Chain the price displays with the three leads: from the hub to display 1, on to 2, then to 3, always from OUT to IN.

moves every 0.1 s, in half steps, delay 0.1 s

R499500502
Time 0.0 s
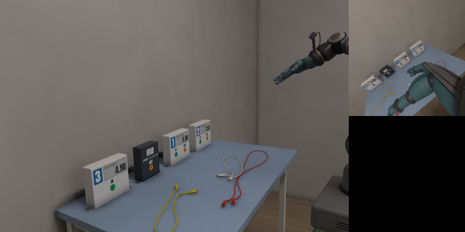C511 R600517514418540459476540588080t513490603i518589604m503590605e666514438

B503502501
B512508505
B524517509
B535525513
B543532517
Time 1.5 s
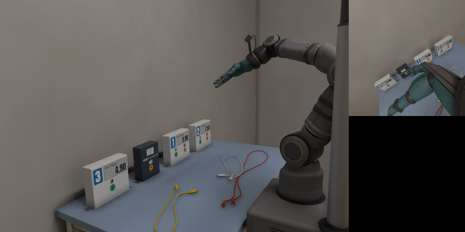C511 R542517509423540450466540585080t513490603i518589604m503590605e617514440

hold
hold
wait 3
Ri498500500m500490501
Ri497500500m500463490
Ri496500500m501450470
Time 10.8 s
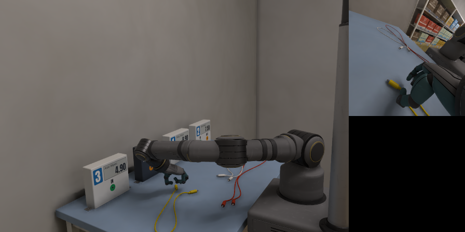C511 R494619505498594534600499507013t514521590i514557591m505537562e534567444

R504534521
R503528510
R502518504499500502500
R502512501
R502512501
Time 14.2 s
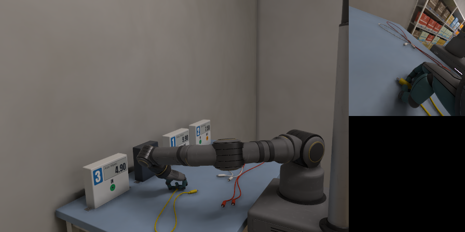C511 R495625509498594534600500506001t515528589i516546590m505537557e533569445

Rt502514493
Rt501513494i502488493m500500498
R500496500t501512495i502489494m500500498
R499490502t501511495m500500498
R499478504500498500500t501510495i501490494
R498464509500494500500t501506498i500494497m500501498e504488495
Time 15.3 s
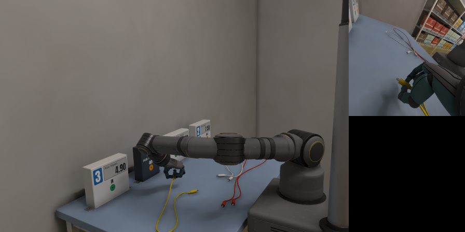C511 R491612513490594532598503521002t515527590i515547591m505538552e534562445

R474468543497460508500t501505498i501495498
R474482543497460508500
R475494544495460506500t501504498
R475502544495460506500t501505498
R475510544495460506500t501504498i501496498
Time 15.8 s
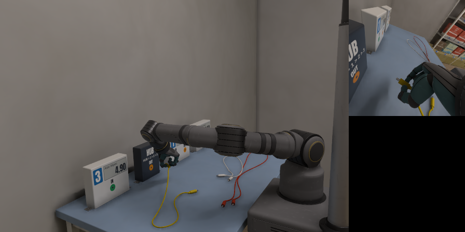C511 R484606524475594522584510553002t515527590i516547591m505538552e535557446

R474520543494460508500
R475526544493460505500t501505498i501495498
R476532540493464505500t501506498i501494497
R478530534496470505500t501508497i501493496
R486524525496478505500t501509496i501492495
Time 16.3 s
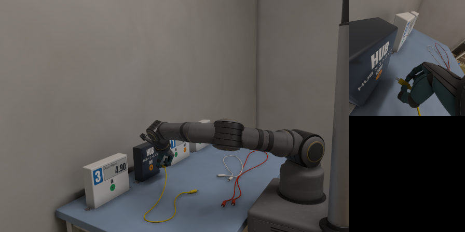C511 R478612532467594508564516575002t516527590i516547592m505538552e534555452

R492516517498486503500i501491495
R497508508499492502500t500505498i500495497
R499504504t501503498i500497498
hold
hold
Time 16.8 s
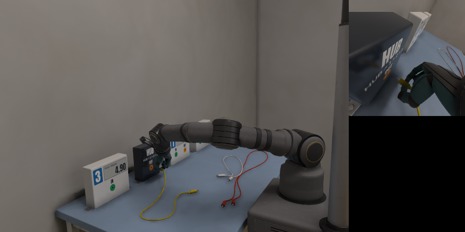C511 R477615534465594505559517579002t516527590i516547591m505538552e534555454

hold
Rt500505499i501496498
Ri501495498
Rt500506498
Ri500494498
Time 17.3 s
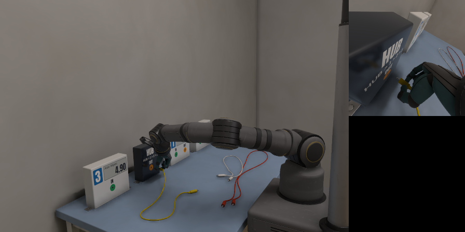C511 R477615534465594505559517579002t516527590i516547591m505538552e534555454

hold
hold
Rt500505498i501495497
R498498503500498500500
R495498503500496500500t500504499i501496498m500500501
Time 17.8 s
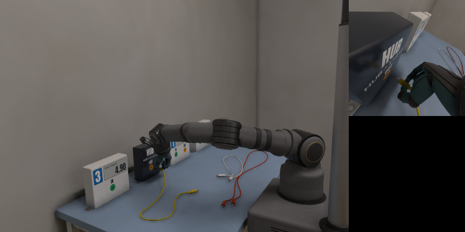C511 R477615534465594505559517579002t516527590i515547592m505538552e534555454

R489498507498492499500
R486500512498490499500
R485500513500490500500m500500501
R485500513
R485498509499496502500
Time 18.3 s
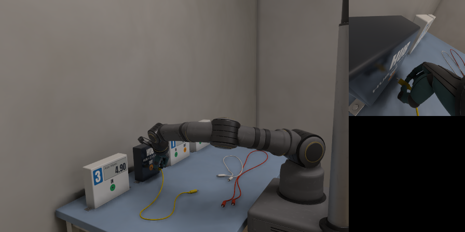C511 R474615536466594503554517582003t515527591i516547592m505538553e533556457

R488498509m500500501
R491500508i500497498
R494500508t501505498i501496498m500499501
R492498507t501507497i501493496
R491498508500502500500t502510495i502491494
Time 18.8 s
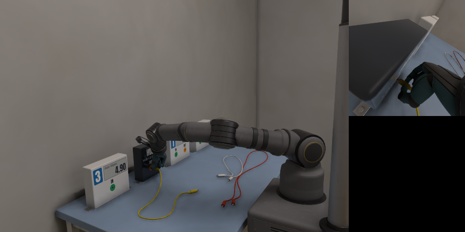C511 R472615537465594502553518583002t515527591i516547592m505537555e533557460

R489500507500504500500t502512494i502489493m500501499
R488502509500506500500t503513494i503488493m500501498
R487502507500506500500t503514493i502487492
R484502508498506499500t504516492i503485490
R485500509t505517491i504484489
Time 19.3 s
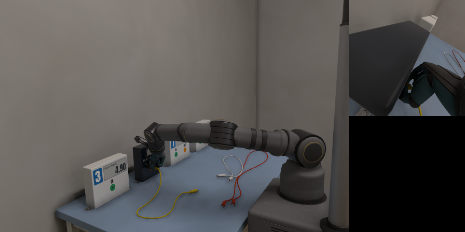C511 R470615538466594503556518581001t514528590i516547591m505538553e532559464

R487500507498504499500
R487502507500504500500
R485502509t504517491
hold
hold
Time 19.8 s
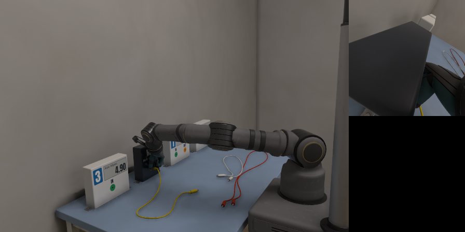C511 R469615539467594504559518579001t511529589i516547591m506538553e532561466

hold
R495500503
R499500502t504512494i503487492
R500500503t502504498i501495498
Rt500499500i500501500
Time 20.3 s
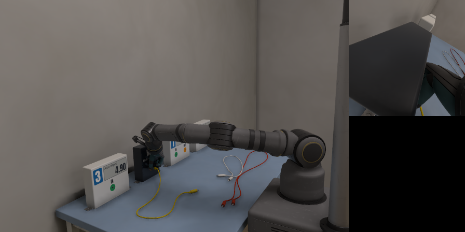C511 R469614539466594504559518579001t511529589i515547591m506538553e532560465

Rt500499500
Rt500499500i500502500
Rt500498500i500502500
Rt500494500i499507499m500500501
Rt502491501i499509500m500499505
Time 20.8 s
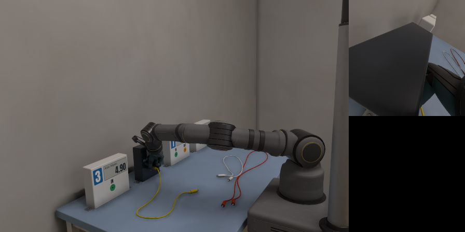C511 R469615539466594504559518579006t511525589i515551592m506538553e532560466

Rt503493501i499507500m500498506
Rt503498501m500499506
Rt502502500m500500505
R503494500t501502500
R504488501
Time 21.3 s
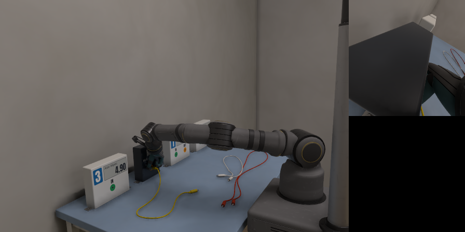C511 R469614539466594504559518579014t514521590i514558592m505537562e532560465

R510478497505500504500
R515472494509500507500e506484454
R521470486518500516500e510480422
R528472481524502524500
R533474477529502528500
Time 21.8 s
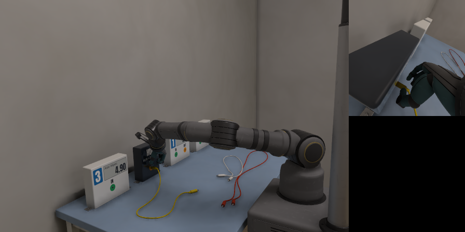C511 R472609537458590513557515581014t514521590i514558592m505537562e534556453

R534476476529502528500
R529480482524502521500
R520486490516502515500
R511494496
R503498500503500502500
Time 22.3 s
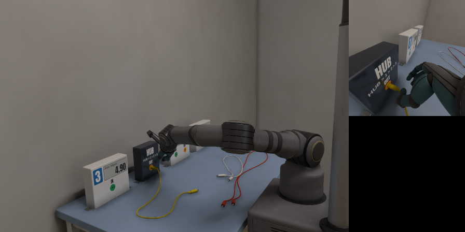C511 R477604533444579527556511582014t514521590i514558592m505537562e539554438

hold
hold
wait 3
R504498498499498504500
R508496493498496509500
R514492485495492516500
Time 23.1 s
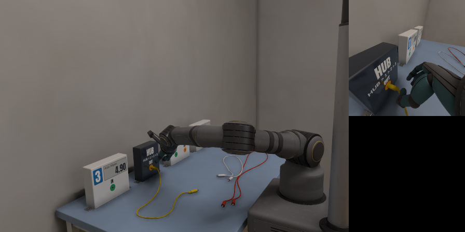C511 R477604533443578527555512583014t514521590i514558592m505537562e540553437

R522488479492488524500
R525486471490484533500
R530486468490482535500
R530488468488482534500
R532494469487482533500
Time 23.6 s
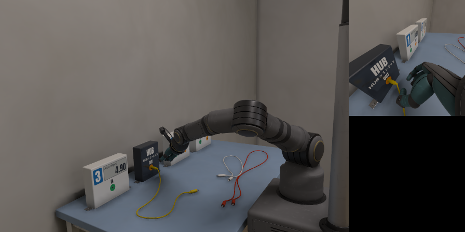C511 R482601526425564515541528587014t514521590i514558592m505537562e551531439

R530492468488486531500
R526482467491490531500
R517478468496498525500
R513488470499510514500
R510500475500522503500
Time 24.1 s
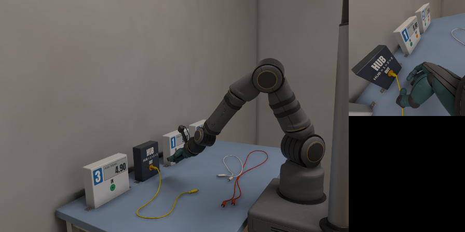C511 R488598519412546505527541587014t514521590i514558592m505537562e569513460

R508506481502532494500e486514443
R505504484502538491500
R506508482501540488500
R508510483500542487500
R508512483498544486500
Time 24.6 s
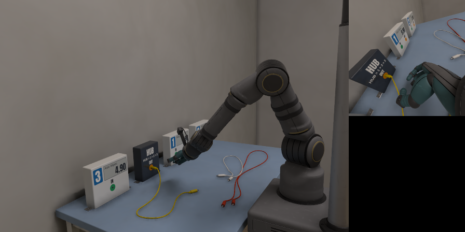C511 R489599515418550529551538577014t514521590i514558592m505537562e565516452

R508510483497544485500
R506510482495544486500
R505510484495542486500
R507510485495542486500
R505508487494542488500
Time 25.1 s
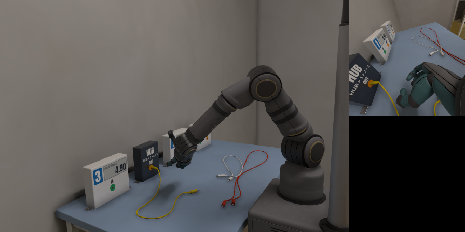C511 R492602511439559553578532554014t514521590i514558592m505537562e558521451

R505508487494544488500
R504508485493542489500
R505510487493542489500e460532519
R505508487490542490500e464530533
R506508489490542490500e464530543
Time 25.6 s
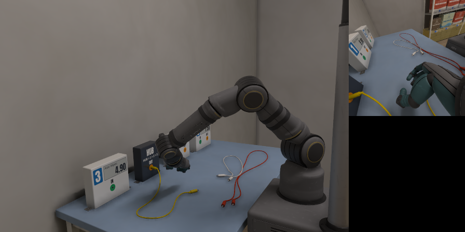C511 R494604508466567566594526523014t514521590i514558592m505537562e549528454

R506504489489542491500e467532545
R505502491491542493500e470532548
R505502491489542494500e473534550
R505502491489542494500e475534551
R506500489487542495500e478536551
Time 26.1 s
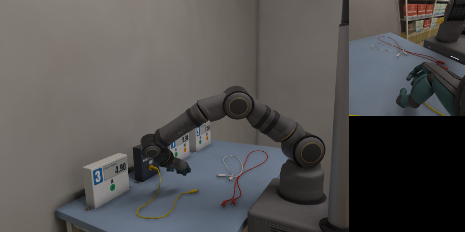C511 R496606505496574567597519484014t514521590i514558592m505537562e542535465

R507500491487542495500e481536551
R506500492488542496500e485536552
R506500492487542497500e488536551
R506502492487542497500e492536549
R508504493486542499500e495534549
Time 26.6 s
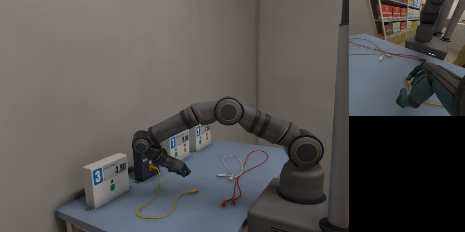C511 R498606502520581556586513451014t514521590i514558592m505537562e539544477

R508506493487542500500e500530548
R508508493487544500500e503530548
R507510491486544502500e506526548
R507514491486542502500e512524550
R509516492488542503500e516518551
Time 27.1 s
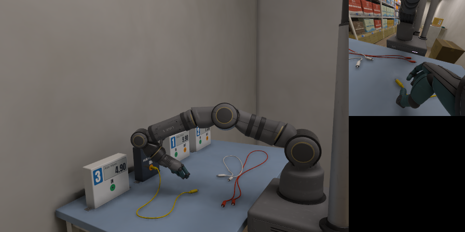C511 R500608499536586537564506424014t514521590i514558592m505537562e539550488

R509518495489542504500e522512553
R509518495488540506500e526508551
R508516493488538506500e527504547
R507512495492530504500e523506538
R505508497495520503500e515504530
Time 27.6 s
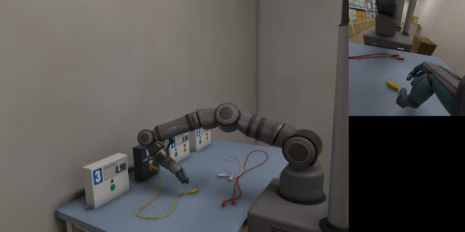C511 R502612496541589518538501407014t514521590i514558592m505537562e545552499

R504506498496510502500
hold
R500500500
hold
hold
hold
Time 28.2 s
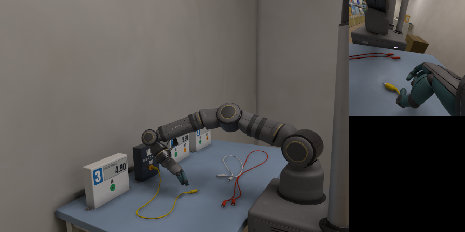C511 R502613496541590514534500406014t514521590i514558592m505537562e546553501

hold
R508506503500498500500
R516514505500494500500e510500513
R527526508500490500500e516504522
R533534510500486500500e519508528
R531538512501486498500e517516526
R524536508502490501500
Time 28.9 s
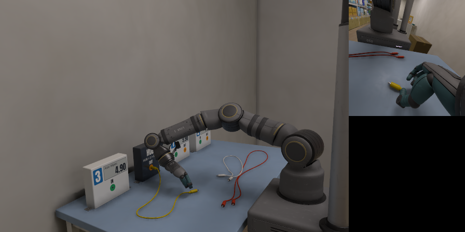C511 R508619498540590518541500409014t514521590i514558592m505537562e549554506

R512532504
R506524502500498500500
R502514501
R500508500
hold
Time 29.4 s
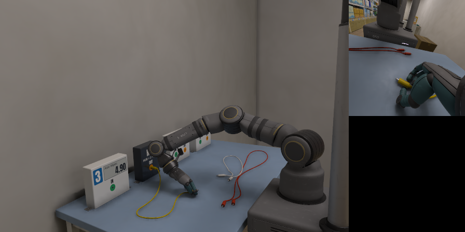C511 R509625498540590519543500410014t514521590i514558591m505537562e550556507

hold
hold
Rt500504500i500495500
hold
hold
Rt500503500i501495500
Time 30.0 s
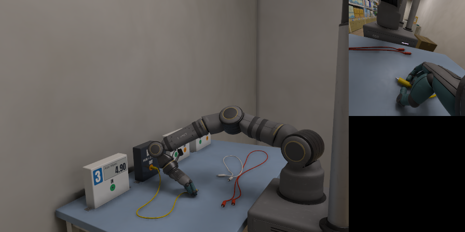C511 R509625498540590519543500410008t515524590i515553591m506537562e550556507

hold
Rt500502500i501495500
Rt500502500
Rt500503500
Rt500501499i500498499
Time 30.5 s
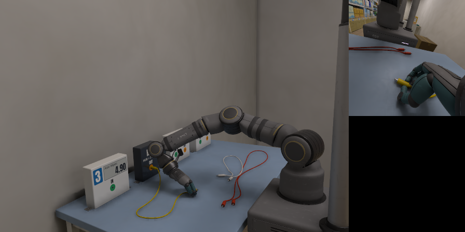C511 R509625498540590519543500410003t515527590i516549592m506537562e549556507

Rt500508496i501492495m500500498
Rt501513493i503486491m500500497
Rt501509496i502491495
Rt501507498i501493498m500500497
Ri501494498
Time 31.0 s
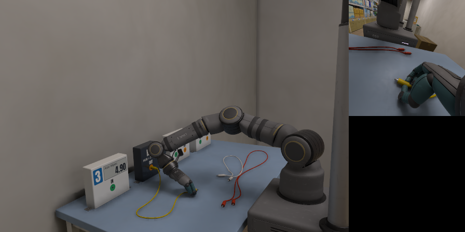C511 R509625498540590519543500410001t515528589i516547591m506537559e549556507

Rm500500497
Rt501506498
Rt501505498i501495497m500500497
hold
R502498501t500504498i501496498m500500498
R502492501m500501498
